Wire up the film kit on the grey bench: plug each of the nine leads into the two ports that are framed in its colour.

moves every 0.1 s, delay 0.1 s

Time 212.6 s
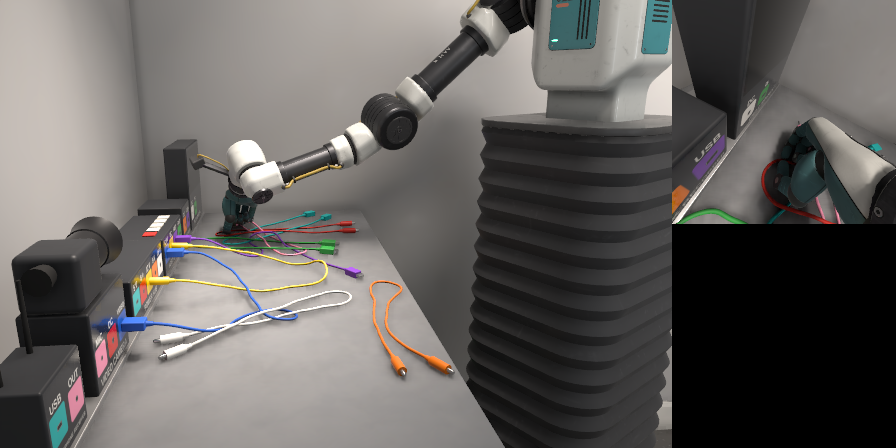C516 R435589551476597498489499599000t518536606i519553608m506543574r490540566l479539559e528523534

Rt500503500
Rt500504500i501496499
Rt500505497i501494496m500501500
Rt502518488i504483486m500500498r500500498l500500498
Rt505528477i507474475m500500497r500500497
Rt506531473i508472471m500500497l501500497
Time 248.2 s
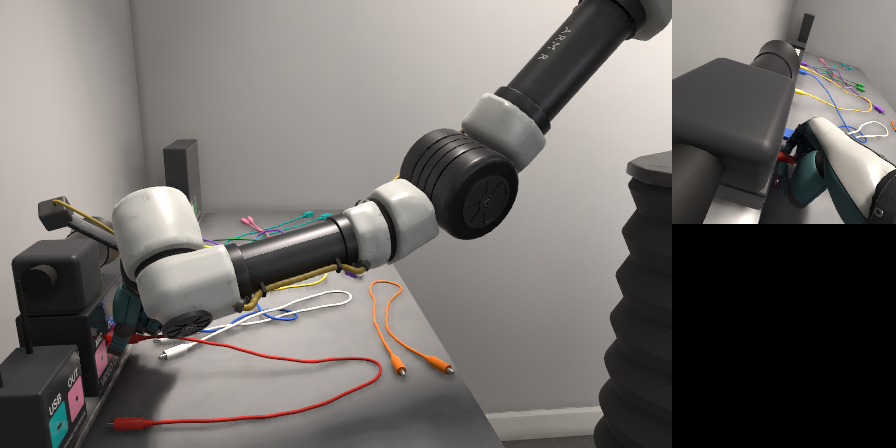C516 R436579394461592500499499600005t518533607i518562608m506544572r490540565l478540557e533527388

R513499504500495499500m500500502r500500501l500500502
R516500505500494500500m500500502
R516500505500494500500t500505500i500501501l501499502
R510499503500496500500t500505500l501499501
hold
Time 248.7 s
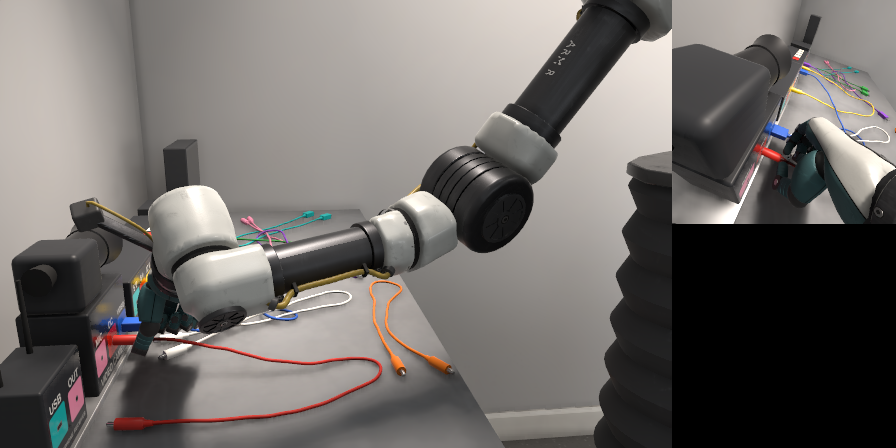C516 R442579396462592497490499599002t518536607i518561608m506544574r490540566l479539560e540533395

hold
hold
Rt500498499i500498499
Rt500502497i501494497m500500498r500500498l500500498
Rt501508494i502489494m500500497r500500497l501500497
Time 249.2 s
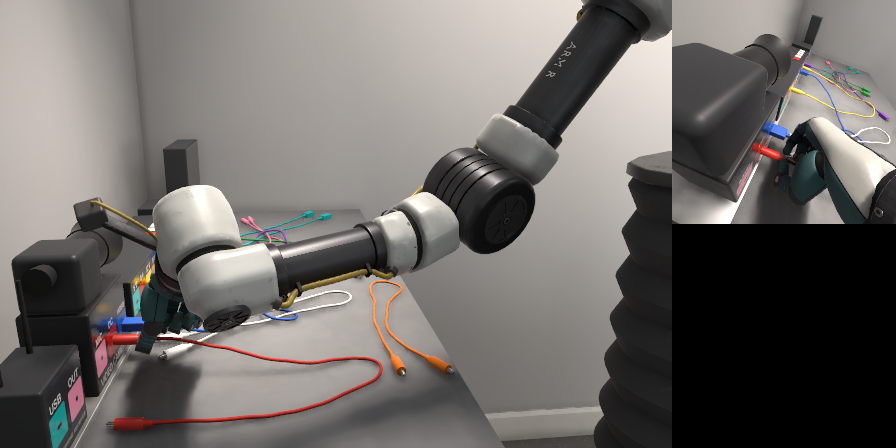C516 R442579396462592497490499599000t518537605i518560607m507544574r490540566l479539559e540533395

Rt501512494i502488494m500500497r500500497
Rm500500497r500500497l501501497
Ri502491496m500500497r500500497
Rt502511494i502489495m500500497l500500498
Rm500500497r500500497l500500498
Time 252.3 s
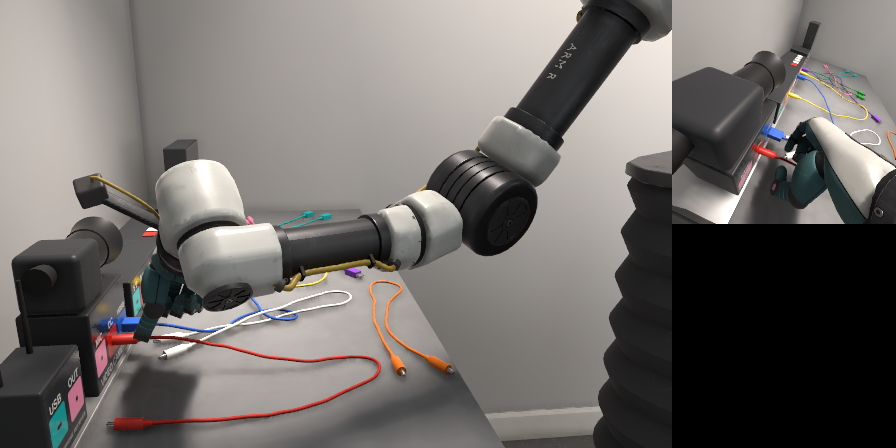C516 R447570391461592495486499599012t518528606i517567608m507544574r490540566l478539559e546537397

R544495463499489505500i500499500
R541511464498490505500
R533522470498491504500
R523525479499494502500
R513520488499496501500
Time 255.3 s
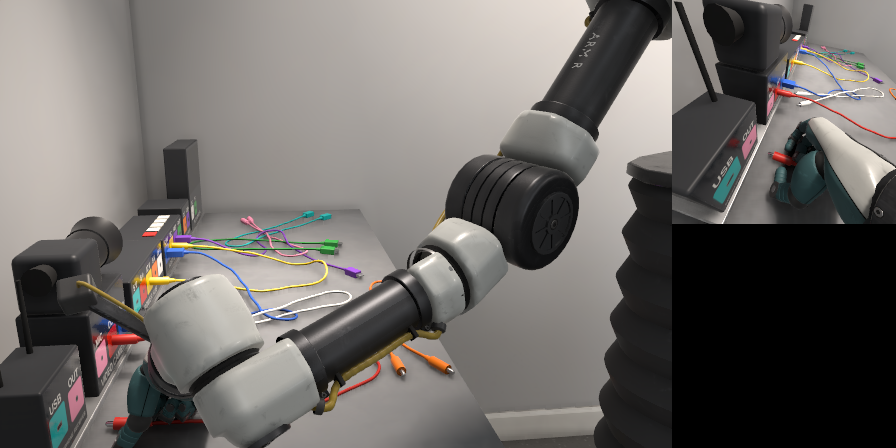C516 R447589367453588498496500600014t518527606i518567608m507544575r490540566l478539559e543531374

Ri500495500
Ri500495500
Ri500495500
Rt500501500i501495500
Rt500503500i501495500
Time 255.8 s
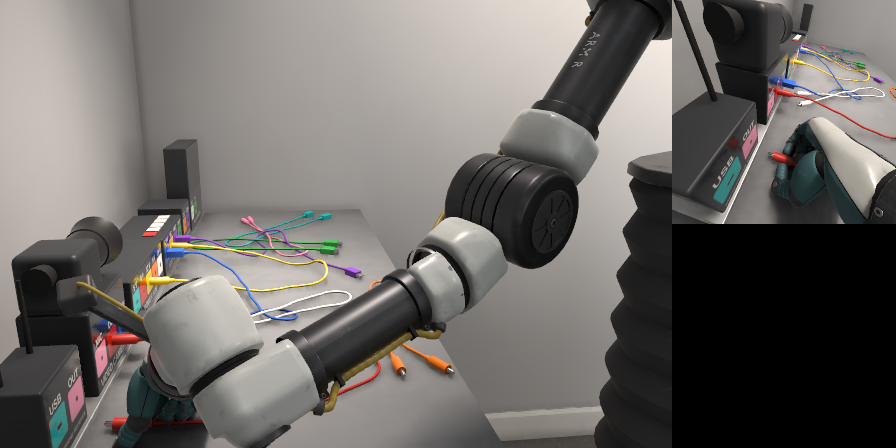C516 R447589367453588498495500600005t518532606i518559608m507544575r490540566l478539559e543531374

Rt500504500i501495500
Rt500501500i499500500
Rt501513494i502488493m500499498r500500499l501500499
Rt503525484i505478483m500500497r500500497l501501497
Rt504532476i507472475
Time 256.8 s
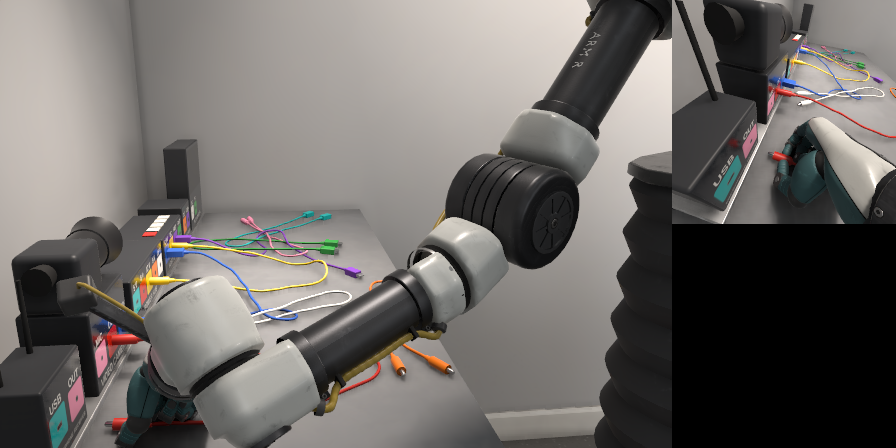C516 R447589367453588498495500600000t518537606i518557608m507544569r490540561l479540555e543531373

R501488500t504527477i507471475m500500497l500500498
R501481500t503524481i506474479m500500497r500501497l500501498
R501478500t503520485i506477483m500500497l500501498
R502478500t502517489i504480487m500500497r500501497l500501498
R502483500t501513492i503484490m500500497l500501498
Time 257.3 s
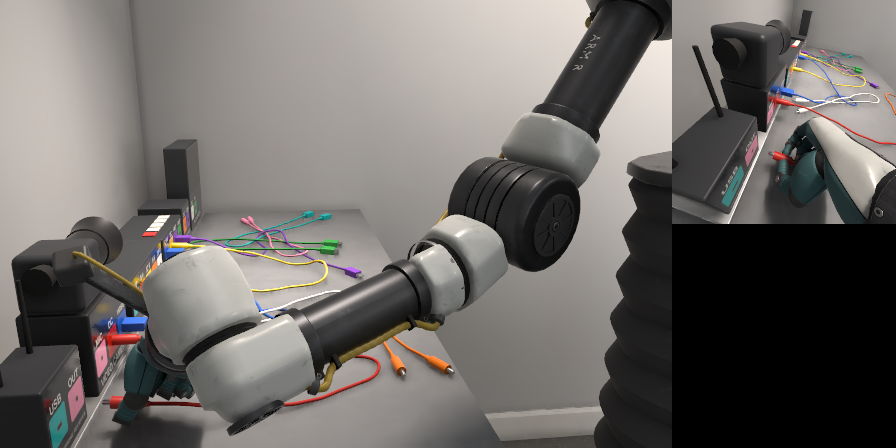C516 R447581367453588498495500600000t518537606i518557608m507544564r490541557l478541551e544532375

R501489500m500501498r500501499
hold
Rt502515491r499502500
hold
hold
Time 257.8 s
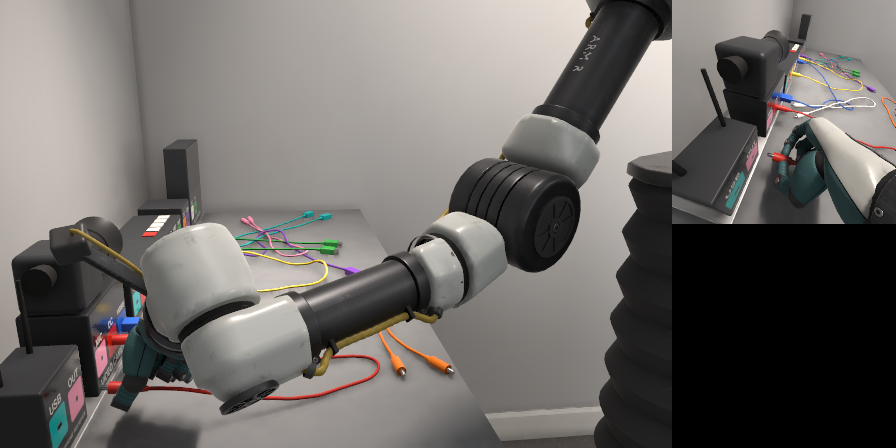C516 R447578367453588498495500600000t518535606i520556608m507545562r490543555l478542550e544532375

R501490505
R501482511501500499500
R501475524
R501472535502500499500
R501478547502500498500
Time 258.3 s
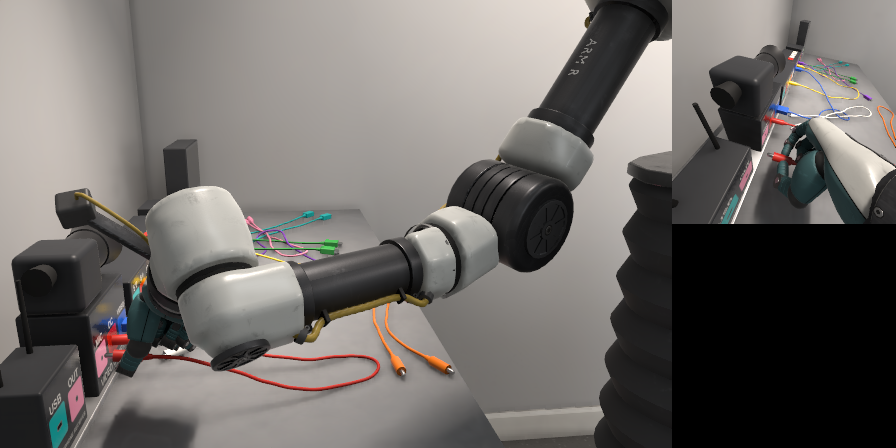C516 R447569377454589499495498600000t518535606i520556608m507545562r489543556l478542550e544534383

R501487555502501498500
R501494559502501498500
R501497559503500498500
R500497560503500498500
R500499560503501498500
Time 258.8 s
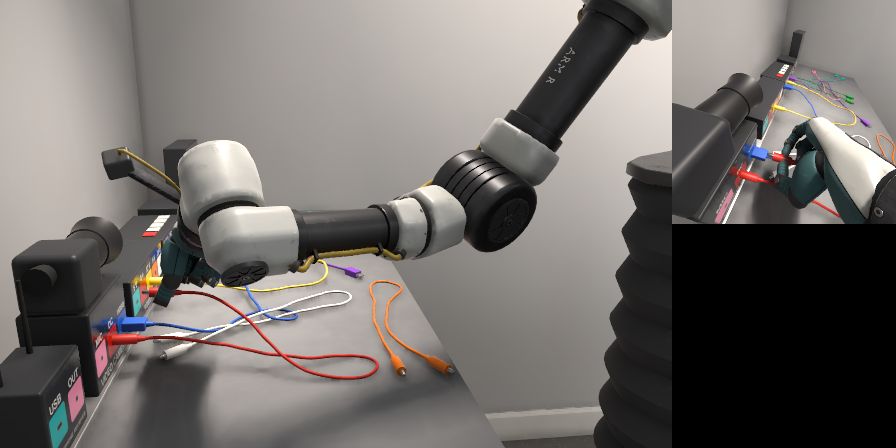C516 R447567409458590503496494600000t518535606i520556608m507545562r489543556l478542550e544534409

R501504557503501498500
R500511553502500498500
R496520540502500498500
R492524527t503517489i503483489m500500501l500500501
R491520514t503520486i503481486
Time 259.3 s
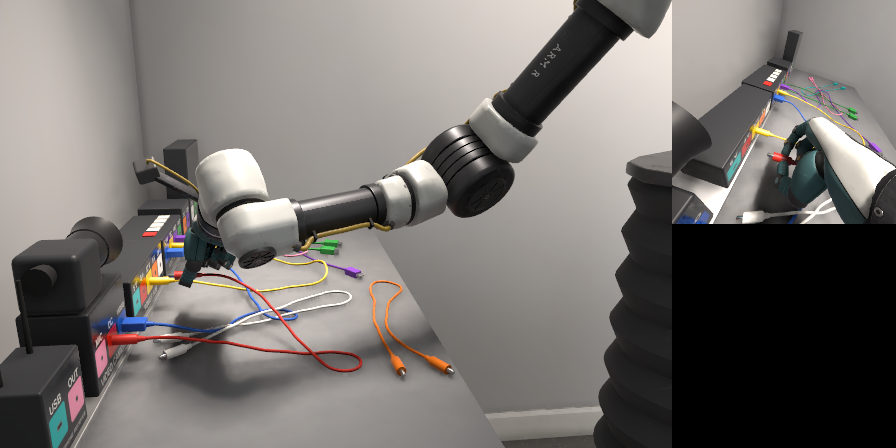C516 R444576434461592507496491600000t518535606i519556608m507545562r489543556l478542550e543530424

R492512504t504523484i504478484
R496505499i505479484
R499501499t503519488i504482488m500501499r500500499l500501499
Rt502515491i503485491
Rl501500500
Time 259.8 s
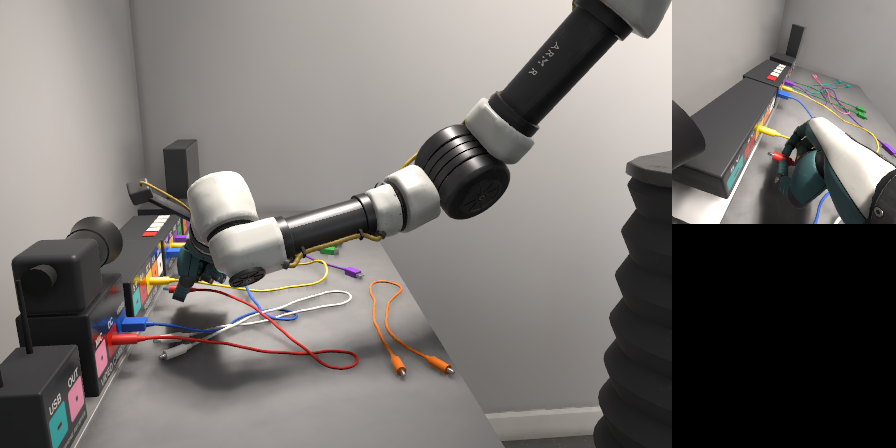C516 R442579435461592507496491600000t518535606i519556608m507546562r489543555l477543550e541530421

hold
R495498499500497498500
R489498499500494496500
R487497499500495497500
R491498499
R493498498
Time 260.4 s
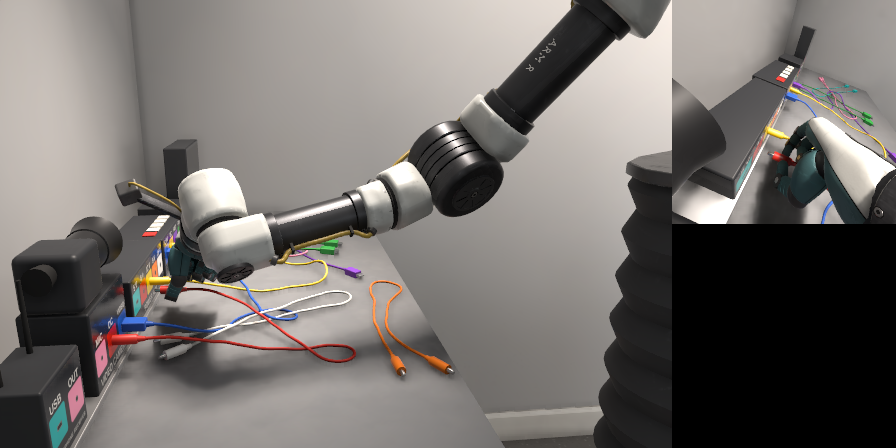C516 R437579434464593504490491599000t518535606i519556608m507546562r490543555l478542550e537528418

R495498499
R495497499m500499501r500500501
R496498499
R496498499
R497497499
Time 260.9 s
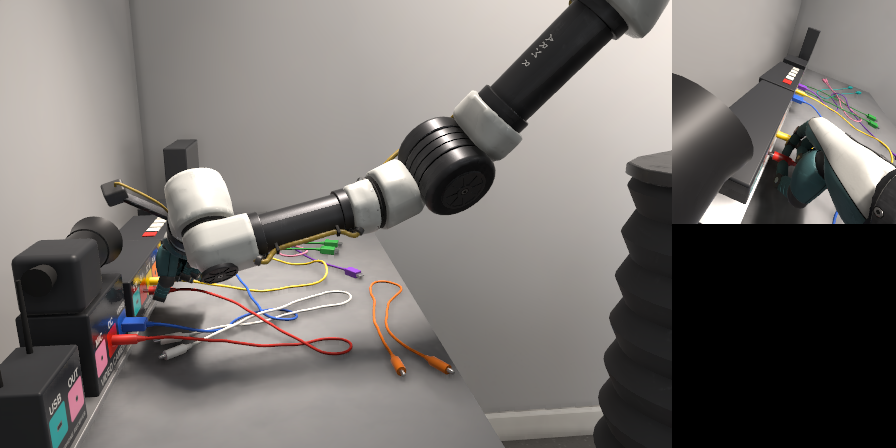C516 R434579434464593505490491599000t518536606i519556608m507545563r490543556l478542551e534527415

R498497499t503518488i504482488
Rt503521485i505480485
Rt504524483i506477483
Rt504527480i506475479
Rt505530475i508472474
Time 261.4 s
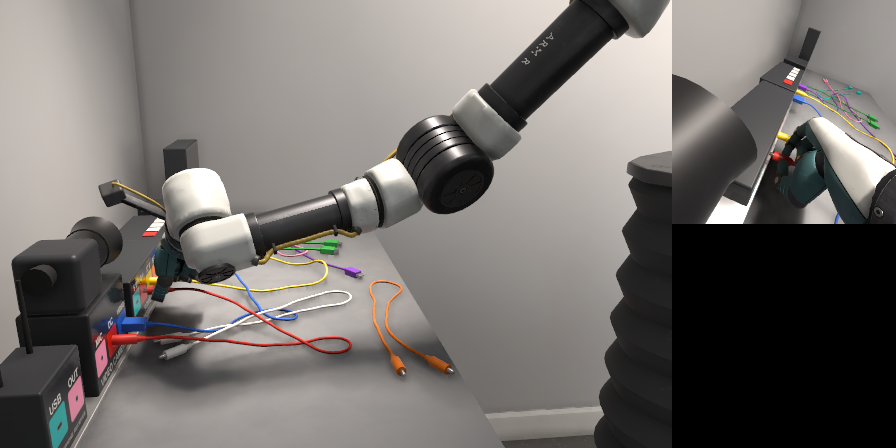C516 R434579434464593505490491599000t518536606i519556608m507545563r490543556l478542551e534526415

R497497498
R495497497t505531475i508470474
R494496497
R493496497
R492496497
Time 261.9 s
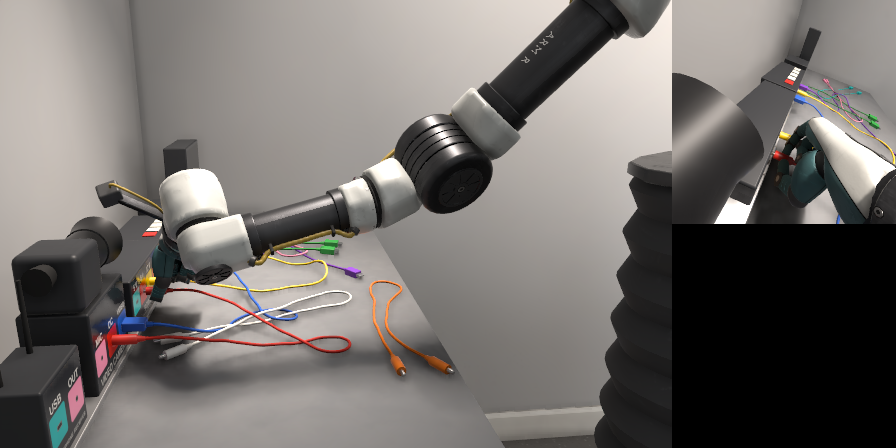C516 R433579434464593505490491599000t517538606i518558608m507545563r490543556l478542551e533526413

R493496497i509469472
R494496497
hold
hold
R498497499500500500500t505522483i507473481
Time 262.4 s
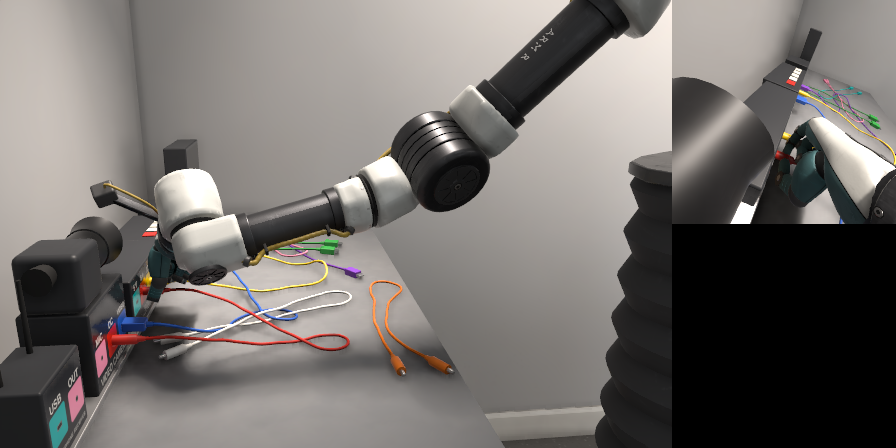C516 R432579433464593505490491599000t517539605i518559608m507545563r490543556l478542551e532525411

R501497500t502508495i502489495
Rt500499500i500501500
Rt499497500i499504500
R501496498t499496500i499506500
R503494499t500497500i500502500m500499503r500499502l500499501
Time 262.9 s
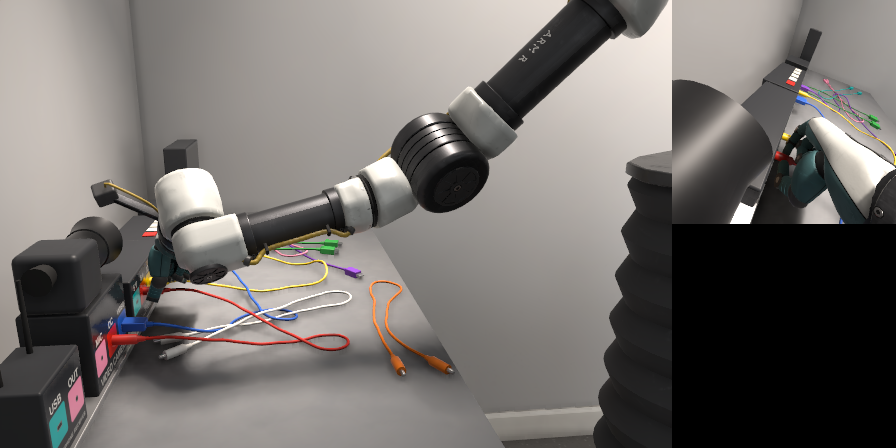C516 R432579433464593505490491599002t517536606i518561608m507545563r490543556l478542551e532525412

R505489500t500493500i499505499m500499505r500498503l500498504
R508483501i500503500m500500506r500499503l500499503
R511476501m499500506r500497504l501499505
R513471501m499500506r501497504
R512473501r500498504l501500502
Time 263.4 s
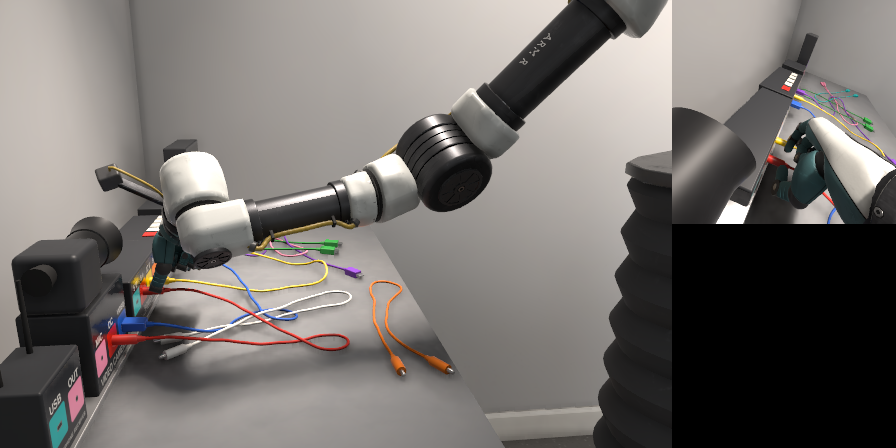C516 R435571434464593505490491599012t517529606i518566608m506544570r490540561l478540555e536526421

R509479501t501500501m500500503r500500502l500500502
R505488500r500500502
R502495499r500500502l500500502
hold
Rr500501501
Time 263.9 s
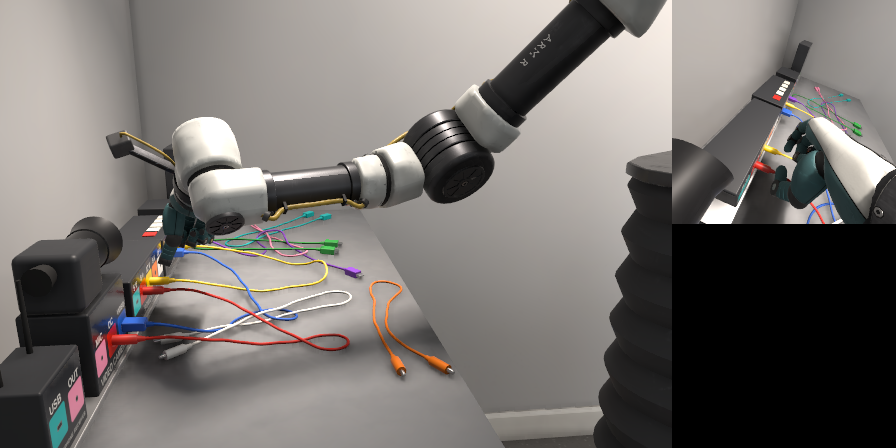C516 R438564434464593505490491599012t518528607i518566608m506544574r490539565l478540559e537525425

Rr500501501l501499501
B499498500
B496495500
B493492500
B491489500
B488485500
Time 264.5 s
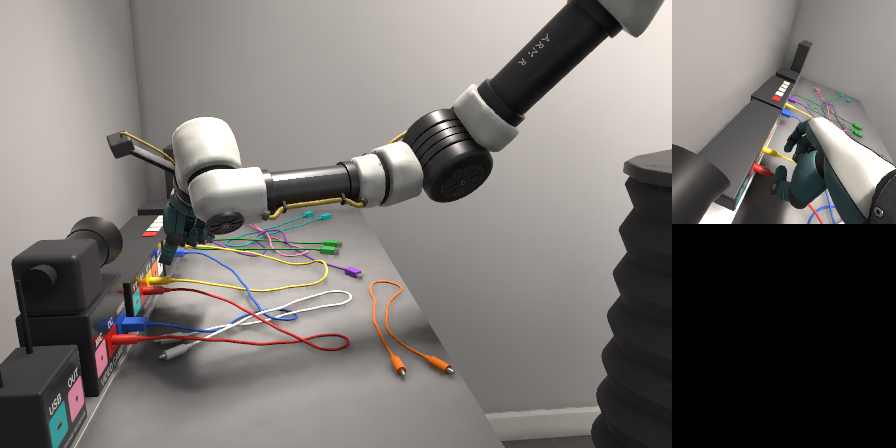C516 R438564437465593505490491599012t518528607i518566608m506544574r490540566l479539560e537525429

B485483500
B483480500
B482477500
B480475500
B477473500
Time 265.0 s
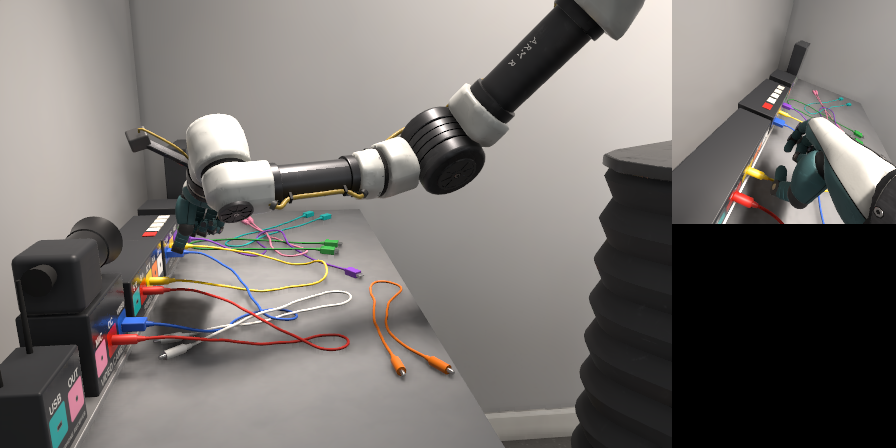C516 R439564451464593505490491599012t518528607i518566608m506544574r490540566l479539560e538525444

B475470500
B474468500
B474468500
B473467500
B472466500
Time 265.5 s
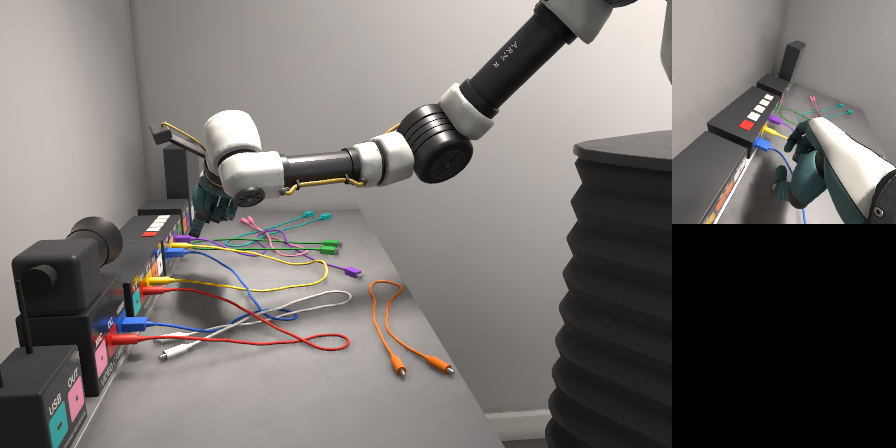C516 R440565473465593505490491599012t518528607i518566608m506544574r490540566l479539560e539525466

B471465500
B472466499
B472466499
B472466500
B473467500
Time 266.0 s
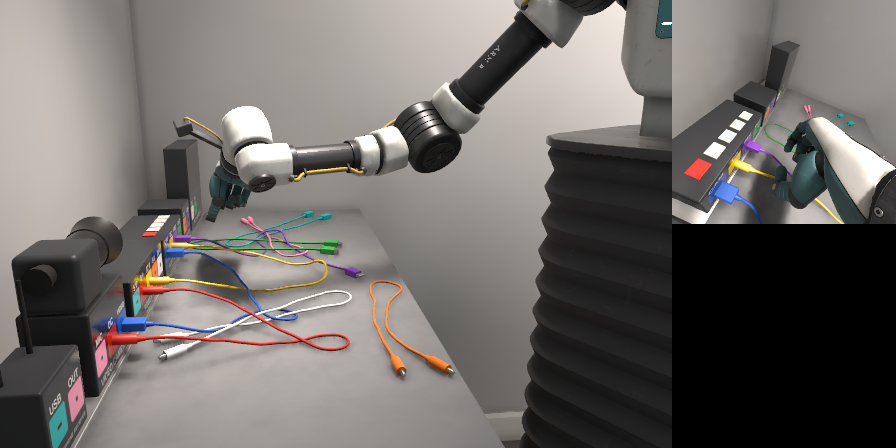C516 R441564498464593505490491599012t518528607i518566608m506544574r490540566l479539560e540525491

B474468500
B475470500
B477472500
B479474500
B480475500
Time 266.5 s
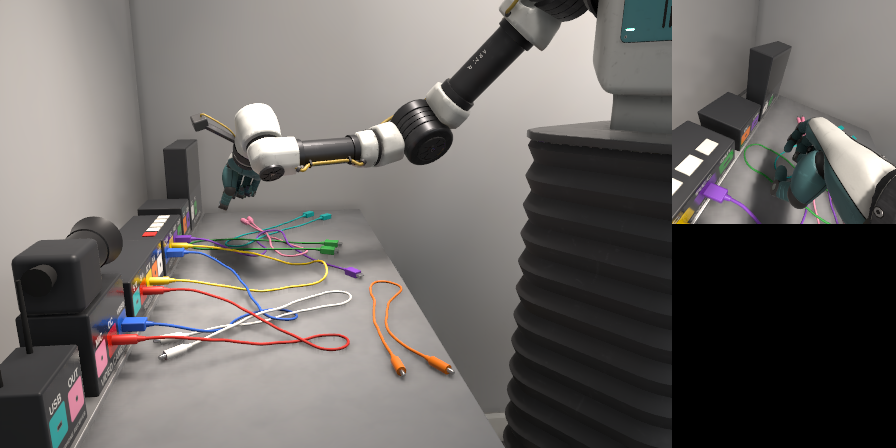C516 R442564520464593505490491599012t518528607i518566608m506544574r490540566l479539560e541525512

B482478500
B484481500
B487484500
B489487500
B492490500
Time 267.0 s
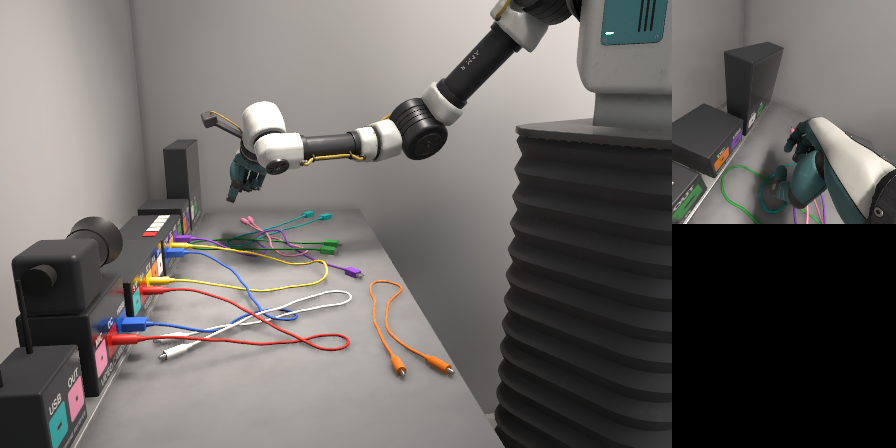C516 R442564534464593505490491599012t518528607i518566608m506544574r490540566l479539560e542525525

B495494500
B497497500
hold
hold
hold
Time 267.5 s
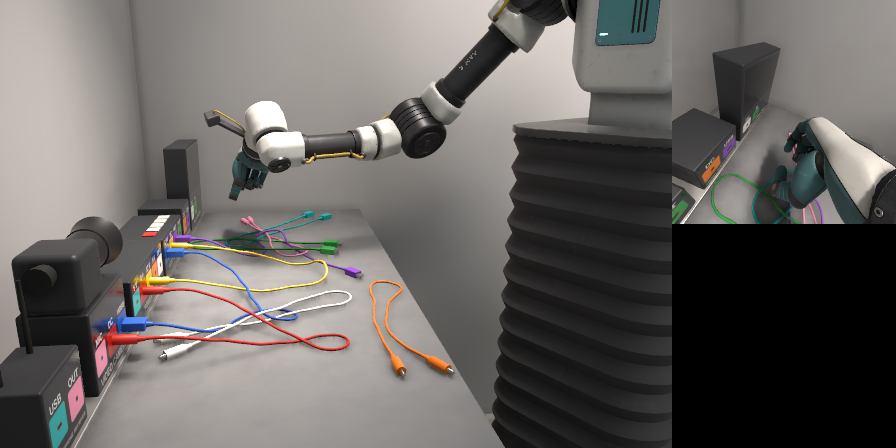C516 R443564537464593505490491599012t518528607i518566608m506544574r490540566l479539560e542525527

hold
R501499500500499500500
R501499500500494500500
R501500499500487499500
R500501499499476498500
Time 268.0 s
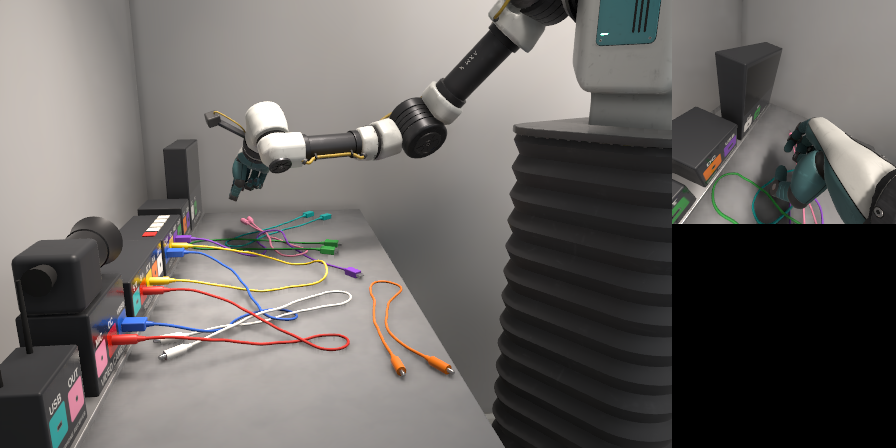C516 R443565536465594503484491598012t518528607i518566608m506544574r490540566l479539560e543525531

R499502499499467497500
R499502499499461497500
R499501498499458497500
R499499498500458497500
R499498497500461497500
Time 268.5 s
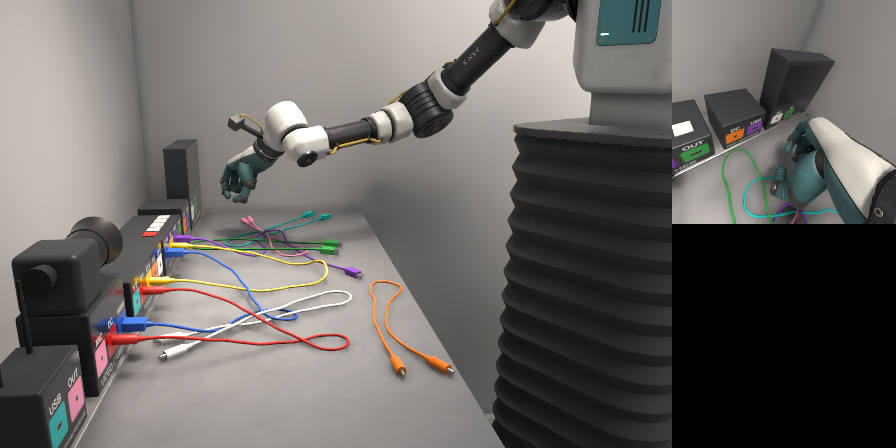C516 R442567535476595482427495568012t518528607i518566608m506544574r490540566l479539560e549511554

R499499497500466497500
R498501498501470498500
R498505499501476499500
R499508499501480499500
R500510499501482499500
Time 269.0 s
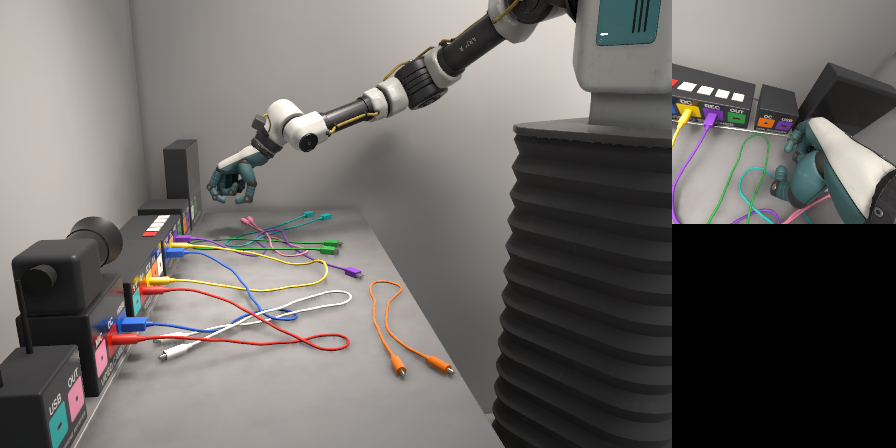C516 R442569534493596474402498519012t518528607i518566608m506544574r490540566l479539560e547504558

R500510499501484499500
R501511498501485499500
R501510498502485500500
R500509498502485500500
R500508498501486499500
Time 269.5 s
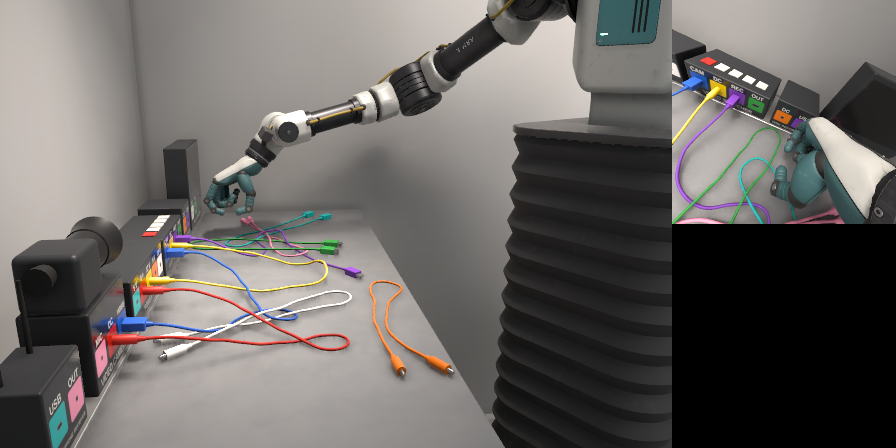C516 R441576534502597475400499490012t518528607i518566608m506544574r490540566l479539560e542507551

R501506498501489500500
R502504498501492500500
hold
hold
hold
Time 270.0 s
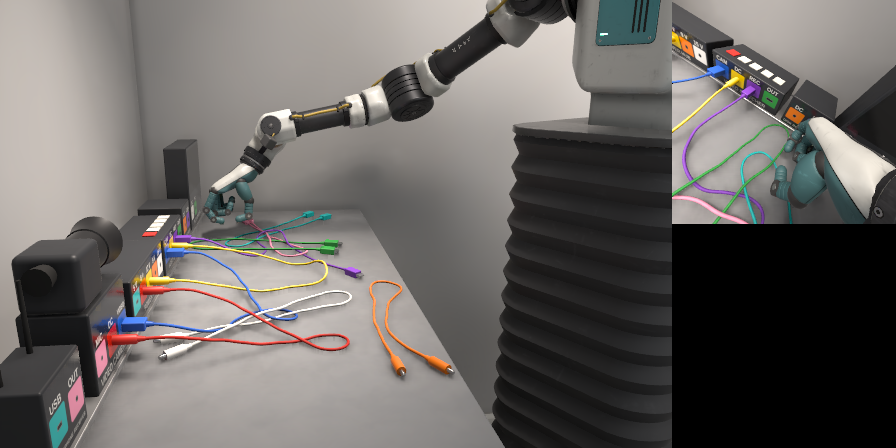C516 R441579533506597476403500476012t518528607i518566608m506544574r490540566l479539560e539509547

hold
hold
R502497500
hold
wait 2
R501501493500499500500
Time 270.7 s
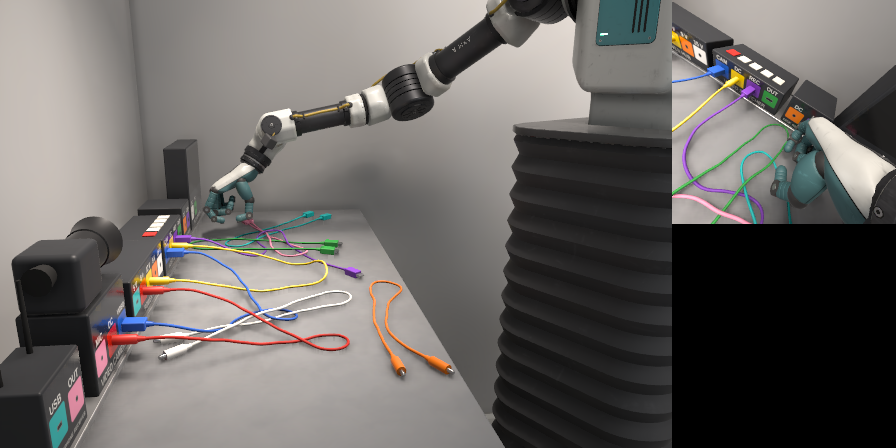C516 R441579534506597476403500476012t518528607i518566608m506544574r490540566l479539560e539508547

R500505487500498500500
R499510480500497500500
R499514477500496501500
R500516482
R501514491
